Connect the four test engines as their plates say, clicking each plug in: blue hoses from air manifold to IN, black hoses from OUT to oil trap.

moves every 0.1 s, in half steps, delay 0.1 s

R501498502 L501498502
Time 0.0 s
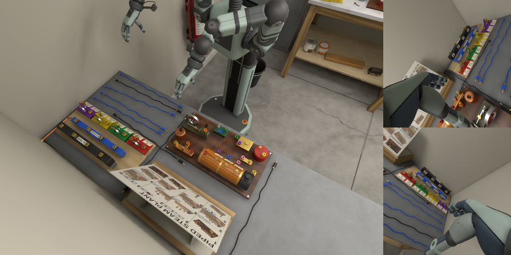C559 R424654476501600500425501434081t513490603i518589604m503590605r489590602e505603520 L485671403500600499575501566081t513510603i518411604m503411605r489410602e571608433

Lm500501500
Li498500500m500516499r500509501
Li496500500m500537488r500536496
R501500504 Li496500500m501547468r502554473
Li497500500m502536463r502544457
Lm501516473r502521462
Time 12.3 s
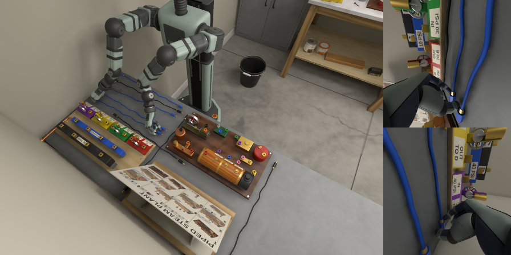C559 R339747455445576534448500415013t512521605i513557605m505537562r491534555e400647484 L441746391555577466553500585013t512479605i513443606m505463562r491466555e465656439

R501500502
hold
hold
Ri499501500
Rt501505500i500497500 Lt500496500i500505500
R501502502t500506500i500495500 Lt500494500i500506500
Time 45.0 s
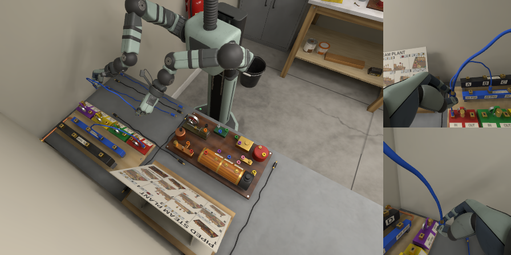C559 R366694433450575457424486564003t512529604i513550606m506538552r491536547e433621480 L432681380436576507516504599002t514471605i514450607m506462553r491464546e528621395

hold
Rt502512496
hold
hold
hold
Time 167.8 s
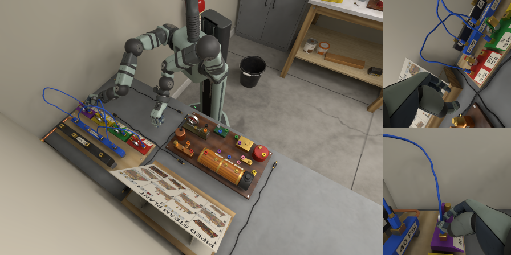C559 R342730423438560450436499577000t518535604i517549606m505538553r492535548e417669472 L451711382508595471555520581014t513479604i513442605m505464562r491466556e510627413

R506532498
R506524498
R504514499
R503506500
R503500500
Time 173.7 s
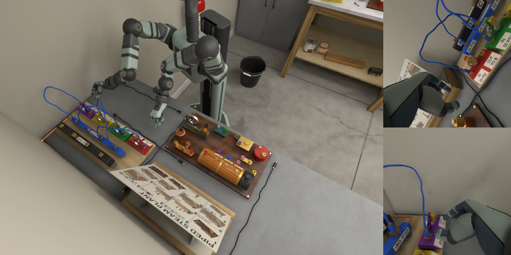C559 R357712433440562450436500577014t513521605i513558605m505537562r492534556e422647483 L450711382509595471555520581014t513479604i513442605m505464562r491466556e510627413

R509488511
hold
hold
hold
B499499500
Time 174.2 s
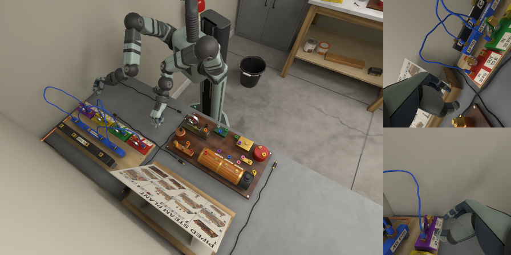C559 R359709435440562450436500577014t513521605i513558605m505537562r492534556e425643485 L450711382509595471555520581014t513479604i513442605m505464562r491466556e510627413

B493494500
B481484500
B469475500
B463469500
B462468500
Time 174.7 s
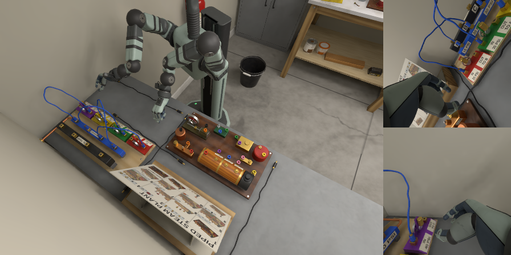C559 R362710446440562450436500577014t513521605i513558605m505537562r492534556e427643495 L453711393509595471555519581014t513479604i513442605m505464562r491466556e512627422

B468473500
B478482500
hold
hold
hold
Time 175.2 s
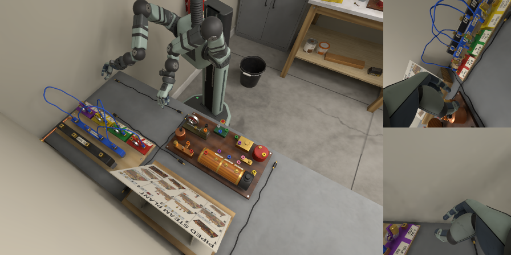C559 R365709464440562450436500577014t513521605i513558605m505537562r492534556e430643512 L456710410509595471555520581014t513479604i513442605m505464562r491466556e515628440

hold
hold
hold
hold
hold
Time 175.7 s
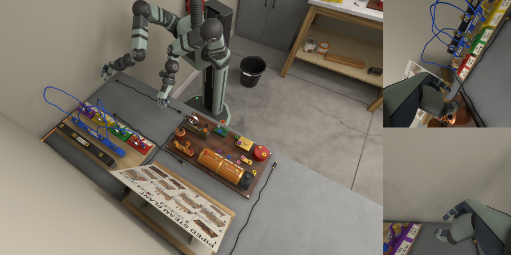C559 R365709463440562450436500577014t513521605i513558605m505537562r492534556e430643512 L456710409508595471555520581014t513479604i513442605m505464562r491466556e515627440

hold
hold
R502500506503498500500 L502500506
R502500509507494502500 L504500507499500498500
R500504513514488501500 L505504509499500496500
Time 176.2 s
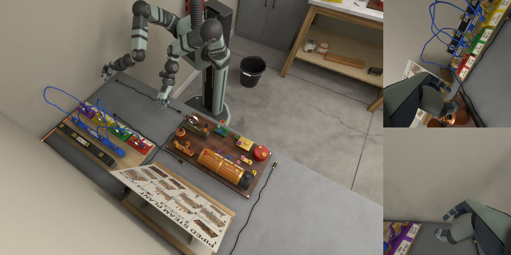C559 R365710462440563450435498576014t513521605i513558605m505537562r492534556e430643512 L456711409509595471555520581014t513479604i513442605m505464562r491466556e515627440

R500508516520484502500 L506508510499498493500
R500510518525482502500 L506510513499498493500
R500512521528478502500 L507512515499500493500
R500512521528476502500 L509512513498500491500
R501510520530476501500 L507510515498498491500
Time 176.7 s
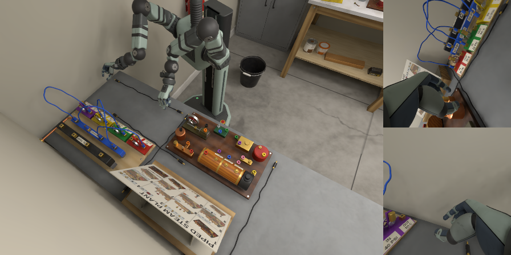C559 R365713467447572455423482562014t513521605i513558605m505537562r492534556e430641514 L458714411515594470556517581014t513479604i513442605m505464562r491466556e512627442

R502510517530478501500 L507510515499498493500
R500510516530478504500 L506510513499498493500
R502508514530476504500 L506510510498498491500
R502508514530476501500 L506508510498500491500
R500510516530478501500 L506508513498500491500
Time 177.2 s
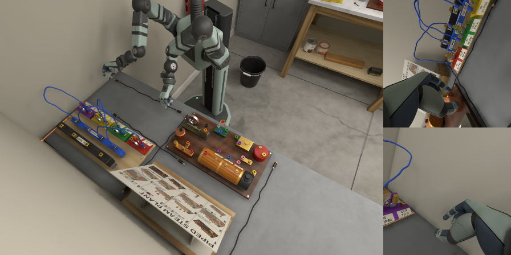C559 R365716471455583466413467536014t513521605i513558605m505537562r492534556e430639517 L460717414523592469555514582014t513479604i513442605m505464562r491466556e506627445

R500510516531478502500 L506510513498498491500
R503510516530476504500 L508510512499498493500
R503510516528476502500 L508510512499500493500
R503510516530478501500 L508510512499500493500
R502510517531478502500 L508510512498498491500
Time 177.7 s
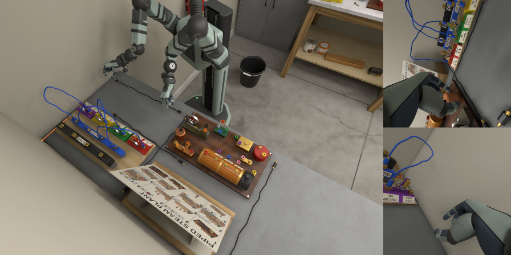C559 R366719475459589481409460506014t513521605i513558605m505537562r492534556e430637519 L461720417529590468556511582014t513479604i513442605m505464562r491466556e501628448

R502512517531476502500 L509512513498498491500
R502512517528476502500 L507512515499498493500
R502512517528476502500 L507512515499498493500
R503512516530478501500 L508510512498500491500
R504512517531478502500 L508510512498500491500
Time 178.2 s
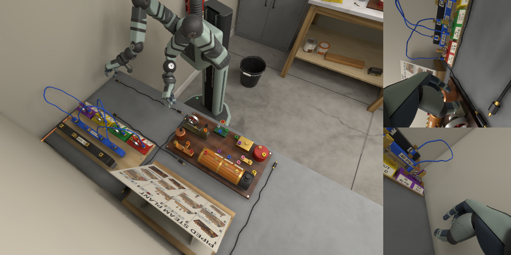C559 R366723480460592498412461475014t513521605i513558605m505537562r492534556e430635522 L463723420537587467555508583014t513479604i513442605m505464562r491466556e496629451

R504512517530476504500 L509512513498498491500e479506518
R503512516528476502500 L509512513499498493500e480504525
R503514516530478501500 L508512512499498493500e480504525
R503514519531478502500 L508510512498498491500
R504514517531476502500 L508512512499500490500
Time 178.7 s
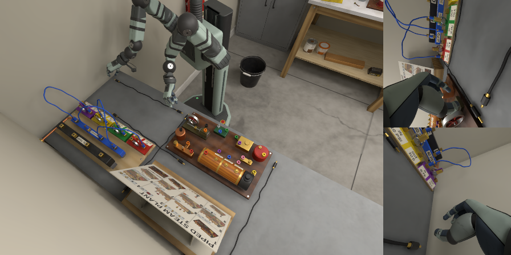C559 R366727485457589514421471447014t513521605i513558605m505537562r492534556e430635523 L465726423544583466555505584014t513479604i513442605m505464562r491466556e491631457

R503512516530476501500 L509512513501500492500
R503512516528478502500 L509512513499498493500
R504514517528478502500 L508512512498498491500
R505518515528478502500 L508514512499498493500
R503524513525480502500 L506522510499500493500
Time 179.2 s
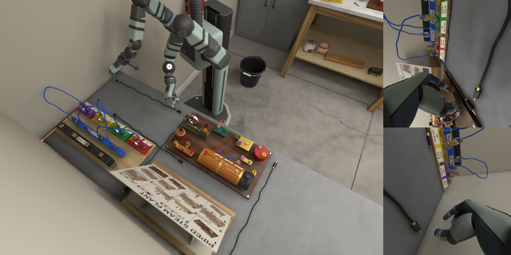C559 R367731490451582528435487425014t513521605i513558605m505537562r492534556e429634524 L467730426551579466554502584014t513479604i513442605m505464562r491466556e485633460

R503530510520484502500 L507530508
R502534506516488500500 L504534505499500496500
R503534503511492501500 L504534502
R503526500507496502500 L501526502
R503516500503498500500 L501516502
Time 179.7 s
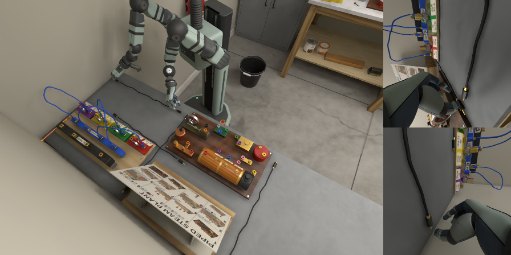C559 R367739492446577535445499416014t513521605i513558605m505537562r492534556e427638520 L468738428554577465554500584014t513479604i513442605m505464562r491466556e478639462

R503506500 L503508500
hold
hold
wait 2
R502498499
R503498497 L503500497
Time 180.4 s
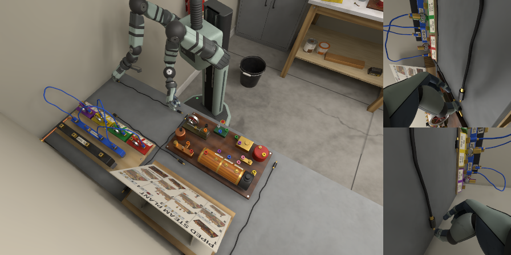C559 R367741491446577535446500416014t513521605i513558605m505537562r492534556e426640519 L468740428554577465554500584014t513479604i513442605m505464562r491466556e476641462

hold
hold
hold
R503506503501498502500 L503506503
R504516505501496502500 L503516500499498498500
R503524503 L503524500
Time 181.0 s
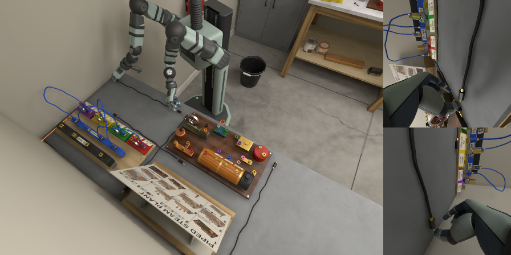C559 R367741491446577535446500416014t513521605i513558605m505537562r492534556e426640518 L468740427554577465554500584014t513479604i513442605m505464562r491466556e476642462

R501528502500498500500 L503528500
R501522502 L501522502e484524485
R504514502 L501514502e490518479
L503508500
R503500500
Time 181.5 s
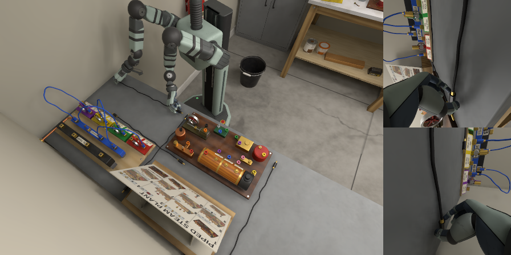C559 R367747491445576534448500415014t512521605i513558605m505537562r492534556e424644516 L468746427555576465553500585014t513479604i513442605m505464562r491466556e471648460

Lt500499500i500501500
Lt501492498i501508498m500500499r500500499
Rt501502500i500499500 Lt502485496i502515496m500500497r500500497
R501502502t501505500i500496500 Lt503477492i504522492
L501500502t502481493i503518493m500500497
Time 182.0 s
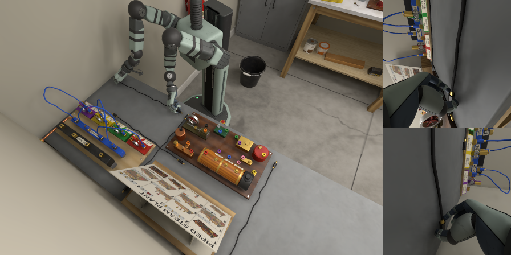C559 R367747491445576534448500415014t512521605i513558605m505537562r492534556e424645516 L468746427555576465553500585004t513473603i513448604m506464561r491466554e471648459

Rt501506500i500495500 Lt502485495i502516494m500500497r500500498
Rt501506500i501495500 L500504503t502484493i501518492r500500498
Ri501494500 Lt502483493m500500497r500500498
Rt501506500i501494500 Lt503480492i504520492r500500498
Rt501506500i501493500 Lm500500497r500500498
